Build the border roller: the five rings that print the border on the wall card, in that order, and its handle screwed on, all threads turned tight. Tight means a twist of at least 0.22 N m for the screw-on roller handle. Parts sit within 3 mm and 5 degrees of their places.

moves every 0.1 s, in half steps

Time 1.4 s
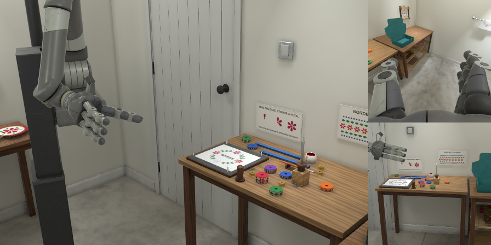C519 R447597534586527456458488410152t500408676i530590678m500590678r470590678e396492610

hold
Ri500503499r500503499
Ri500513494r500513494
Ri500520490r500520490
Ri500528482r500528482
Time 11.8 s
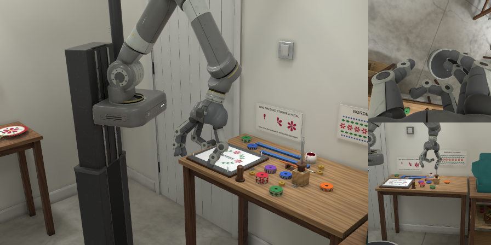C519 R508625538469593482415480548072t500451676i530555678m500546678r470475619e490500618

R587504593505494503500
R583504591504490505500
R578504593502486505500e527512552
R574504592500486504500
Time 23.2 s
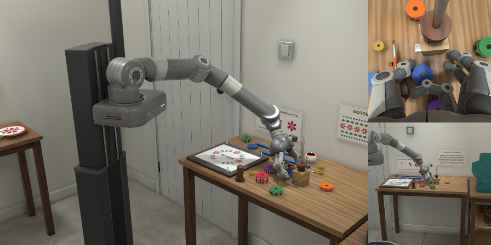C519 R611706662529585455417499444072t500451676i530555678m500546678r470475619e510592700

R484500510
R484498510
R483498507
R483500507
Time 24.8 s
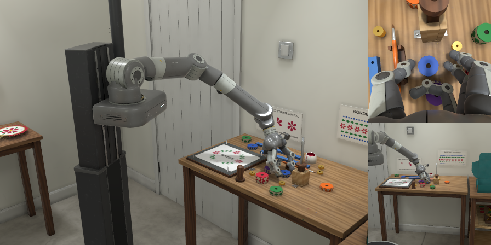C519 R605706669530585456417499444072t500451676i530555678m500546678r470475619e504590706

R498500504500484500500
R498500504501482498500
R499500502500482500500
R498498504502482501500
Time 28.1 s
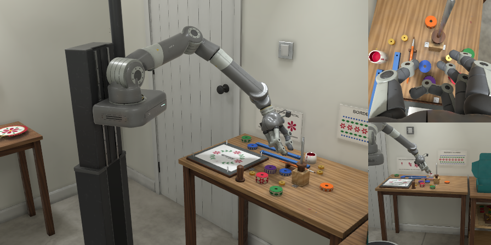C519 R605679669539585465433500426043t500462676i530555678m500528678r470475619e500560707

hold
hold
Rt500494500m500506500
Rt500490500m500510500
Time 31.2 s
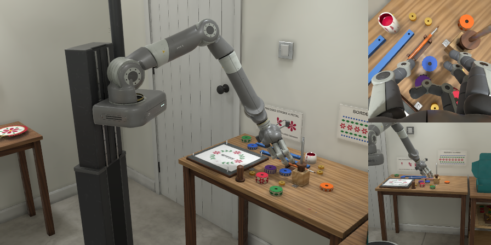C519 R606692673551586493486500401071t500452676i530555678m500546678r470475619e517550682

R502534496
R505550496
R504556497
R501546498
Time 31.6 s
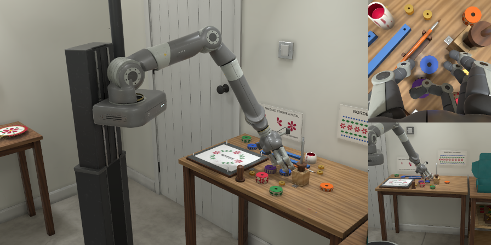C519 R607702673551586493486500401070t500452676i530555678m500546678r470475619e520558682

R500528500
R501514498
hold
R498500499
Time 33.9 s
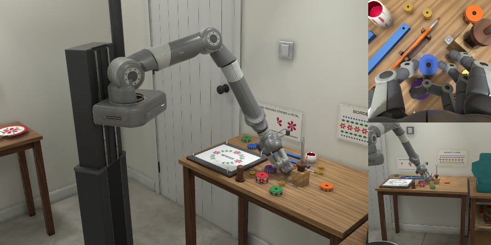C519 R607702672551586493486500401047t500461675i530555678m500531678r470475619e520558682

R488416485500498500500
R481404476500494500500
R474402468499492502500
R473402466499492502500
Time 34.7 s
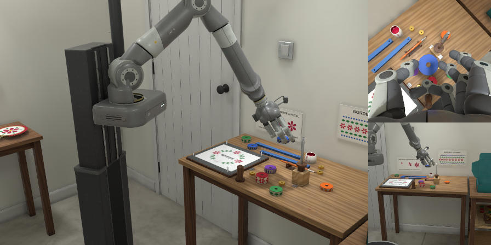C519 R599660659552586498496500400047t500461675i530555678m500531678r470475619e508519661

R534422470500492500500
R539442477502494501500
R530466486502496501500
R516486495500498500500
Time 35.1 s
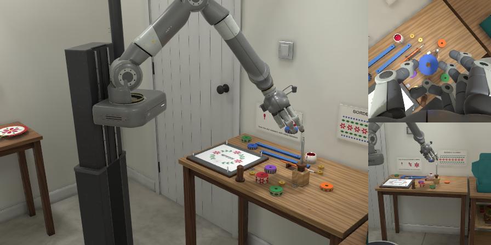C519 R607647654551586501501500400047t500461675i530555678m500531678r470475619e506513651

hold
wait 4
R500498500
hold
hold
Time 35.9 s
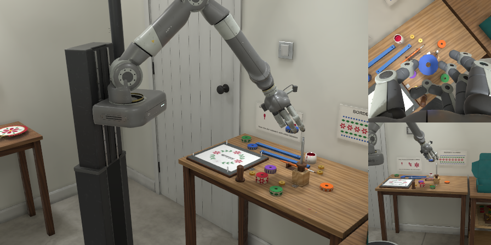C519 R607647654552586501501500400047t500461675i530555678m500531678r470475619e506513651

hold
R510500494
R521502486
R535504476
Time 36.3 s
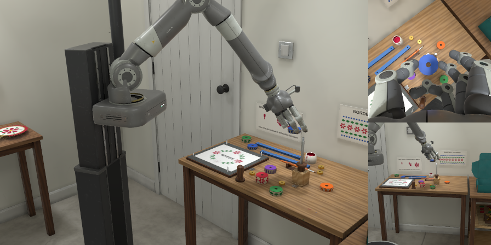C519 R610647652551586500501500400047t500461675i530555678m500531678r470475619e507515650

R544506471e527522465
R539508477e524522467
R527508483e517518480
R513510493e511512492
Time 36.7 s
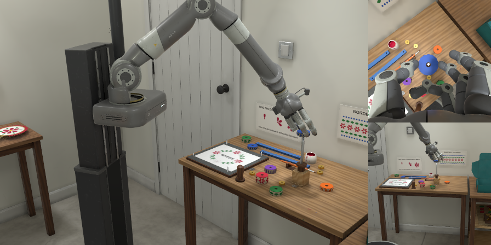C519 R618649648551586500501500400047t500461675i530555678m500531678r470475619e512519644

R503514499e509510500
R500518500
R500522500
R499532502
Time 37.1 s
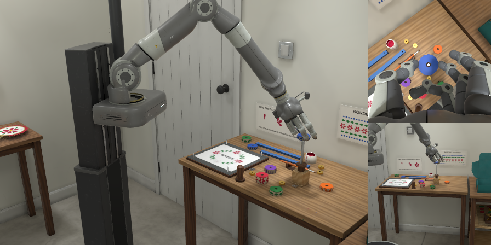C519 R618653648551586500501500400047t500461675i530555678m500531678r470475619e515522644

R499544502
R498560499
R498572499
R500578500
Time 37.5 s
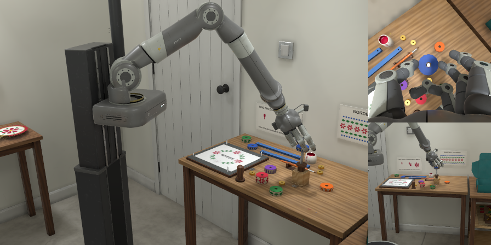C519 R618668648551586501501500400047t500461675i530555678m500531679r470475619e520530645

R500576500
R498564499
R498548499
R498528499
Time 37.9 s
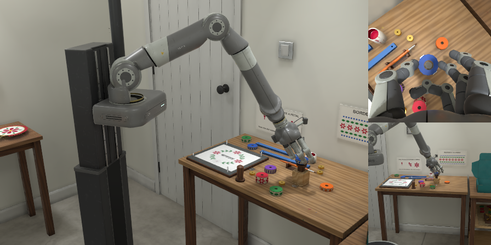C519 R618681648551586500501500400047t500461675i530555678m500531679r470475619e525540646

R498514499
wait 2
R500500500
hold
Rt500491500m500510500
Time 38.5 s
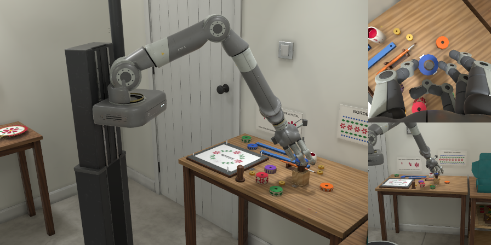C519 R618682648552586500501500400047t500461675i530555678m500531678r470475619e526542646

Rt500483500m500511501
Rt500480500m500512501
Rt500489500m500511500
Rt500501500
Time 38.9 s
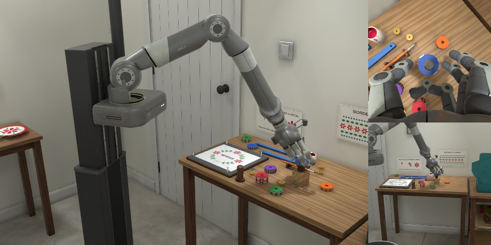C519 R618682648552586500501500400075t500445675i530555678m500543679r470475619e526542646

Rt500506500m500504499
Rm500501499
Rt500504500
hold
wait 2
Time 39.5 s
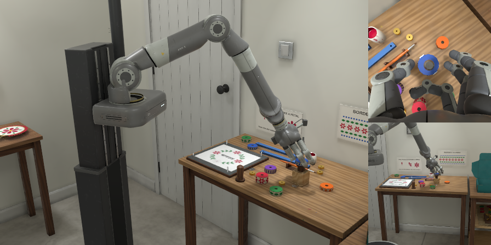C519 R618682648552586501501500400073t500451675i530555678m500547678r470475619e526542646

R488492498
R471484499
R453476496
R433476490
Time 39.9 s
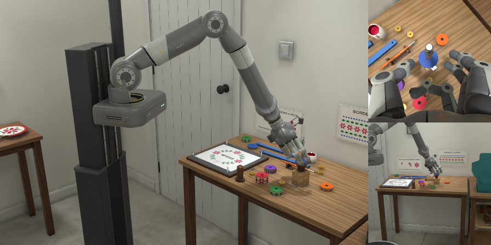C519 R612679647552586501501500400072t500451675i530555678m500547678r470475619e523536647

R424494474501498489500
R421516457500498478500e497490476
R424532447500498473500e511516474
R429540445500498473500e524538463
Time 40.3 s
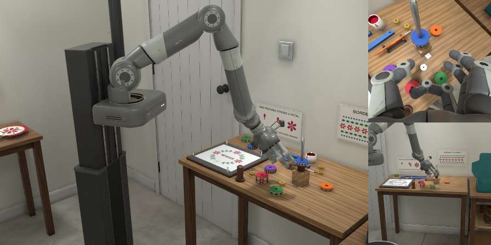C519 R597680641561579501502500400072t500451675i530555678m500547678r470475619e522533642

R434542445500498473500e530552450
R440538451501498476500e530560450
R455530465502498483500
R471520478501498489500
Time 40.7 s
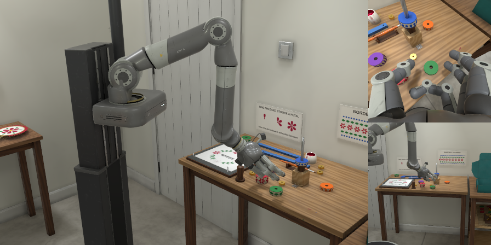C519 R582688629575566503504500400072t500451675i530555678m500547678r470475619e528544632

R486510488
R496504495499500497500
hold
hold
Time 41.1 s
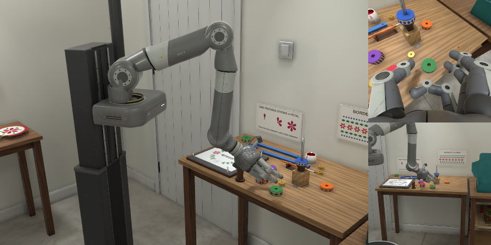C519 R581690627577564503504500400072t500451675i530555678m500547678r470475619e529547630

hold
hold
R504510500
R509524500
R516540499
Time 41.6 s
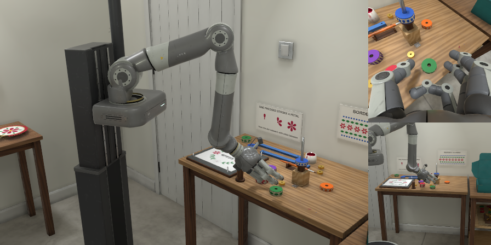C519 R582692627577564503504500400072t500451675i530555678m500547678r470475619e530549630

R521550499e515550501
R518552500e514550503
R513546500e512546499
R507534499e508536502
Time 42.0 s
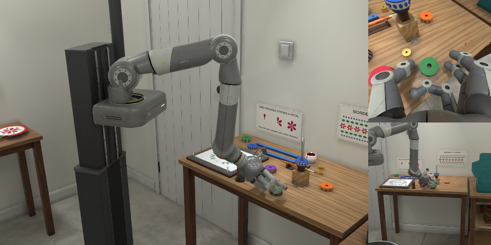C519 R586703627577564503504500400072t500451675i530555678m500547678r470475619e533560630

R501524498
R500512500
hold
hold
hold
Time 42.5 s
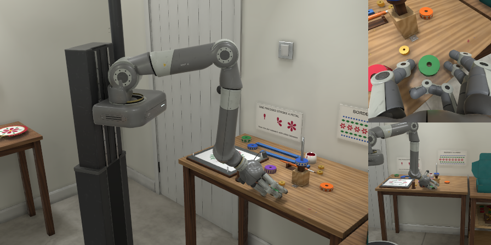C519 R586707627577564503504500400072t500451675i530555678m500547678r470475619e534564630

Rt500510500m500490500
hold
Rm500490500
Rm500490500
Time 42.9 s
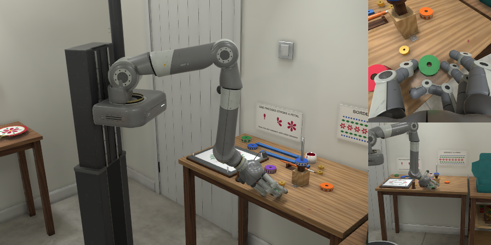C519 R586706627577564503504500400054t500460676i530555678m500537678r470475619e533563630

Rm500491500
Rt500502501m500491500
Rt500504500m500490499
Rt500506500m500489498
Rt500508500m500487498
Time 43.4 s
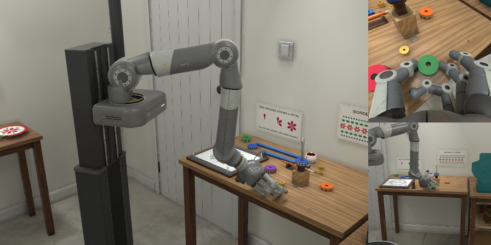C519 R586706627577564503504500400049t500460677i530555678m500532679r470475619e533563630

Rt500510499m500486496
Rt500511498
hold
R500498500
R500484500
R502466501
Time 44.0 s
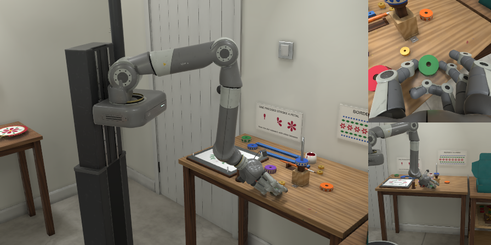C519 R586705627577564503504500400047t500461676i530555678m500532679r470475619e533562630

R507440504e486440509
R513418509e478420516
R523408516e471410521
R532406521500498500500e466412523
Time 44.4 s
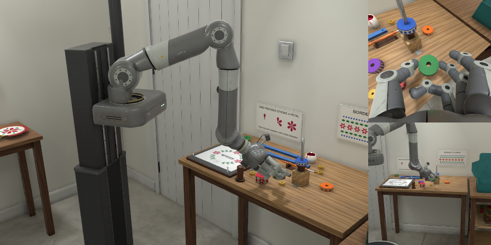C519 R590686630577564503504500400047t500461676i530555678m500532679r470475619e529546633

R538406522e461414523
R537406524e458420521
R539406525500498500500e454424519
R539408525e453430516
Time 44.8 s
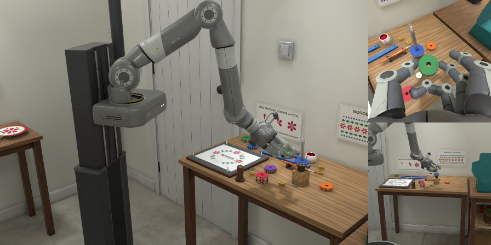C519 R597668635577564504506500400047t500461676i530555678m500532679r470475619e519528637

R538412522e455438513
R535418520e459448510
R526438516500498500500e469464508
R517460511
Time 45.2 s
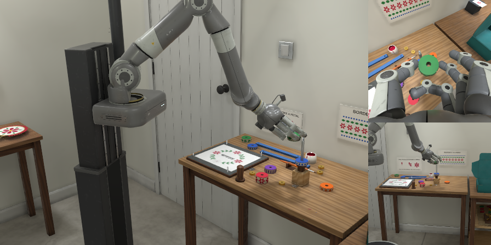C519 R605649640576564505507500400047t500461676i530555678m500532679r470475619e510516640

R507482504
hold
R500500500
hold
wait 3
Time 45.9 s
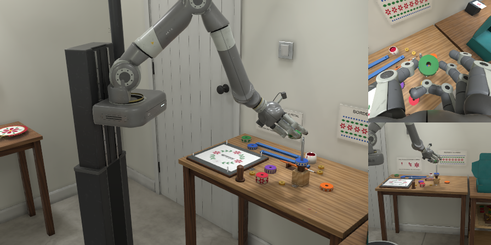C519 R606648640577564505507500400047t500461676i530555678m500532679r470475619e509515640

R510500507
R523500516
R538502527
R546504533
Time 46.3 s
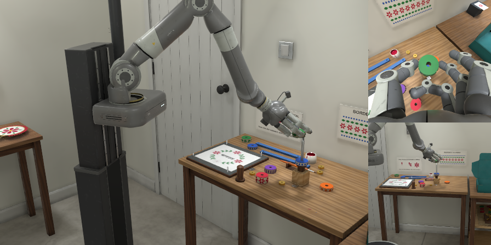C519 R611648643577564505507500400047t500461676i530555678m500532679r470475619e511517642

R539506529
R527506518
R511508508
R504512502
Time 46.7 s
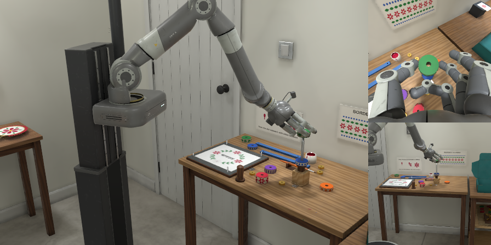C519 R617650648576564505507500400047t500461676i530555678m500532679r470475619e513521645

R500518500
R500524500
R500536500
R498554499e528540508
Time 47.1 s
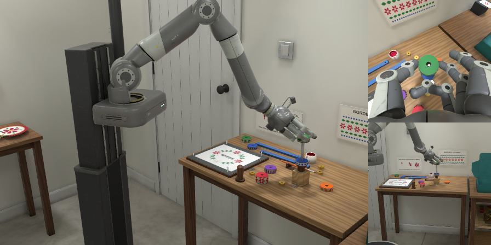C519 R617657648576564505507500400047t500461676i530555678m500532679r470475619e517525645

R498576499e536558510
R500588500e539568507
R500580500e534564504
R498562499e526550502
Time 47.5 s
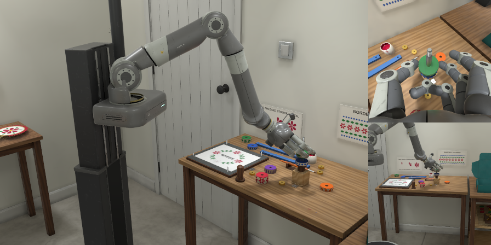C519 R617675648576564505507500400047t500461676i530555678m500532679r470475619e525538647

R497536501
R500514500
R498504499
hold
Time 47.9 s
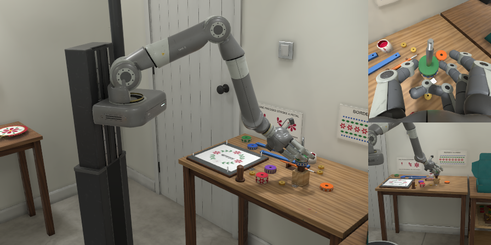C519 R617678648577564505507500400047t500461676i530555678m500532679r470475619e527543647

hold
hold
Rt500488500m500511501
Rt500481500
Rt500480500m500512501
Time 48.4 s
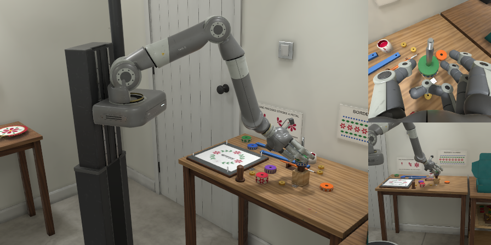C519 R617679648577564505507500400066t500450677i530555678m500540680r470475619e527543647

Rt500491499m500510499
Rt500502500
Rt500507500m500503499
Rt500506500
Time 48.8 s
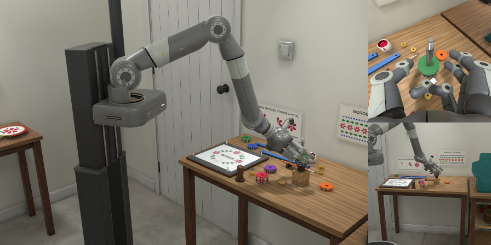C519 R617679648577564505507500400075t500448676i530555678m500547679r470475619e527543647

hold
R500500500
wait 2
R487492500
R470484498
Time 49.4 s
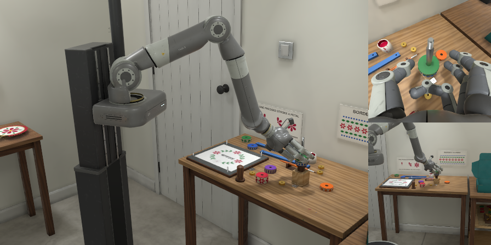C519 R617678648577564505507500400073t500451676i530555678m500547679r470475619e526542647

R447476497
R432474496500498500500
R445486496500486500500e489472474
R466498496500472500500e499492450
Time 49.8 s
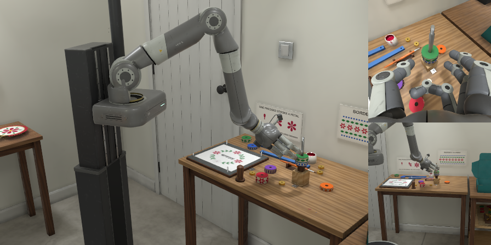C519 R604673648576564508511500401073t500451676i530555678m500547679r470475619e523534644

R478506495502464501500e503500438
R479508496502464501500e504506437
R476512499500464500500
R476514499500464500500
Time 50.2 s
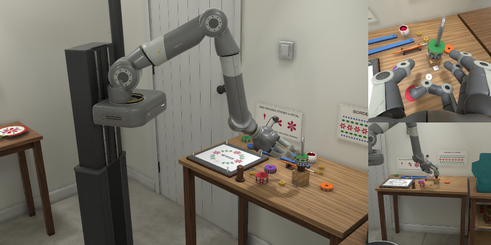C519 R598675647572564528537499407073t500451676i530555678m500547679r470475619e524535632

R477514497502462501500
R479516498502462501500
R479516498500464500500e505520464
R479516498500464500500e507520474
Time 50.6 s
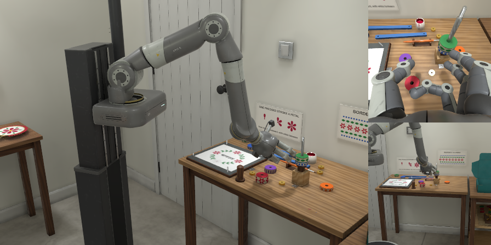C519 R593678648561564546561499421073t500451676i530555678m500547679r470475619e524539622

R479516498499464502500
R478516495499464502500
R478516495502466501500
R478516500502466501500
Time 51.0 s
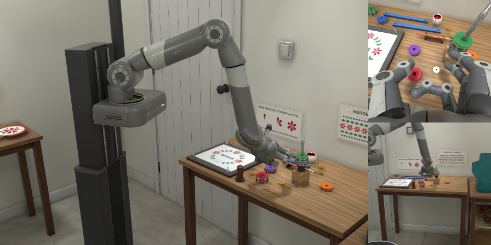C519 R588682647546565561580500440073t500451676i530555678m500547679r470475619e526544617

R479514501500464500500
R478516500500464500500
R479516498500466500500
R480514499499466502500
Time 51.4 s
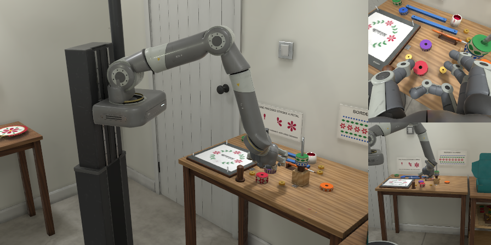C519 R583685648530564570592500461073t500451676i530555678m500547679r470475619e528550615

R481512501499466502500
R481514501500470500500
R486510502500478500500
R491506500500486500500
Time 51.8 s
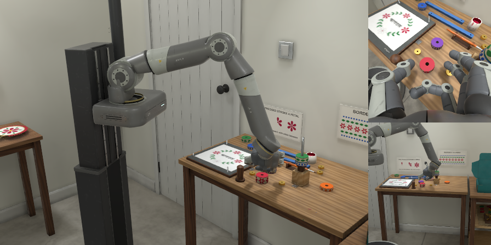C519 R578688648511565575599500485073t500451676i530555678m500547679r470475619e530555616

R496502500500492500500
hold
hold
hold
hold
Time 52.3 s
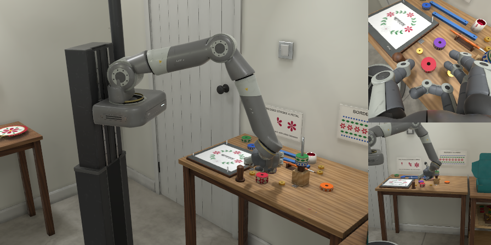C519 R577688648509565576599500489073t500451676i530555678m500547679r470475619e530556617

R500510504
R502522510
R501540516
R501550521
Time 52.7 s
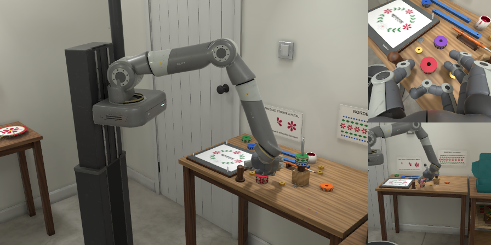C519 R577693650509565576599500489073t500451676i530555678m500547679r470475619e531560617

R500552518
R502546514
R500534509
R499522502
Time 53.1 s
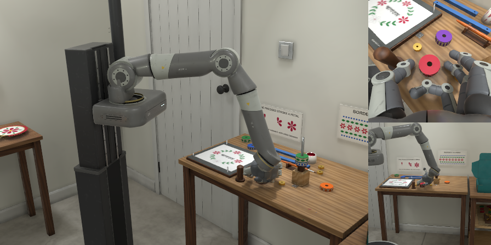C519 R577704653508565576599500489073t500451676i530555678m500547679r470475619e533569618

R500510500
hold
R500500500
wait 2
Rt500511500m500489500
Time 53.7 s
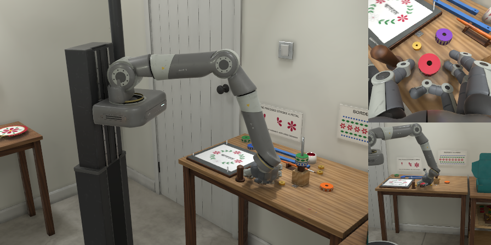C519 R578705653509565576599500488073t500451676i530555678m500547679r470475619e533571618

hold
Rm500489500
Rm500489500
hold
